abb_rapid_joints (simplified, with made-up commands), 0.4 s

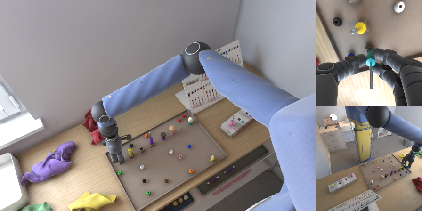R joints 81 13 -110 81 -66 -5 7, 779 33 74, 0 1 -100, -88 48 1, 6, tips 0 -17 176, 15 14 178, -15 11 178. Torso joints 877. Base. Camera 133 215 1258, 50 -36 -79, -64 -77 -6
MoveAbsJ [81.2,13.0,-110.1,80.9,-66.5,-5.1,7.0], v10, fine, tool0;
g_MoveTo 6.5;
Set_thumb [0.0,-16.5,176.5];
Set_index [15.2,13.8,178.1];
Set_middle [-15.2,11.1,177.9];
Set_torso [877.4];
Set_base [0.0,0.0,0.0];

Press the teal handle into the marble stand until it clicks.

MoveAbsJ [82.7,13.6,-109.1,82.7,-68.1,-4.5,8.0], v80, fine, tool0;
g_MoveTo 0.0;
Set_thumb [0.0,-12.7,175.7];
Set_index [15.2,9.9,176.9];
Set_middle [-15.2,9.1,176.9];
